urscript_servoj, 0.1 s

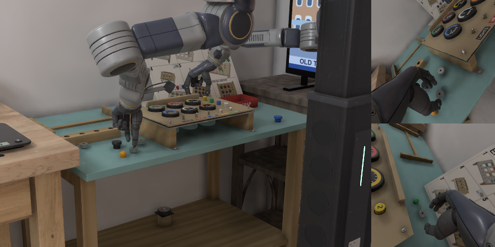R joints 33 73 -86 56 86 -49 -22, 653 -159 67, 0 0 -100, 76 64 0, 38, tips 15 20 124, 24 74 125, 6 73 125, -10 40 66, -22 39 60. L joints 88 81 -121 116 49 -32 28, 396 280 41, 0 0 -100, -94 34 0, 35, tips 15 -22 124, 24 -72 125, 6 -72 124, -10 -40 66, -21 -39 59. Torso joints 574. Base. Camera -844 1020 500, 77 -58 -27, -60 -80 1
servoj([0.5762, 1.2658, -1.5003, 0.9849, 1.5084, -0.8490, -0.3832]) # right
rq_move(154) # right
set_thumb([0.015, 0.020, 0.124]) # right
set_index([0.024, 0.074, 0.125]) # right
set_middle([0.006, 0.073, 0.125]) # right
set_ring([-0.010, 0.040, 0.066]) # right
set_little([-0.022, 0.039, 0.060]) # right
servoj([1.5352, 1.4123, -2.1075, 2.0261, 0.8529, -0.5671, 0.4834]) # left
rq_move(162) # left
set_thumb([0.015, -0.022, 0.124]) # left
set_index([0.024, -0.072, 0.125]) # left
set_middle([0.006, -0.072, 0.124]) # left
set_ring([-0.010, -0.040, 0.066]) # left
set_little([-0.021, -0.039, 0.059]) # left
set_torso([0.574])
set_base([0.000, 0.000, 0.0000])

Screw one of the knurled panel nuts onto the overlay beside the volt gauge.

servoj([0.5307, 1.2335, -1.5031, 0.9465, 1.4825, -0.8092, -0.3747]) # right
set_thumb([0.015, 0.021, 0.124]) # right
set_middle([0.006, 0.073, 0.126]) # right
set_little([-0.021, 0.039, 0.060]) # right
rq_move(154) # left
set_thumb([0.015, -0.020, 0.124]) # left
set_index([0.024, -0.074, 0.125]) # left
set_middle([0.006, -0.073, 0.125]) # left
set_ring([-0.010, -0.040, 0.065]) # left
set_base([0.000, 0.000, -0.0001])
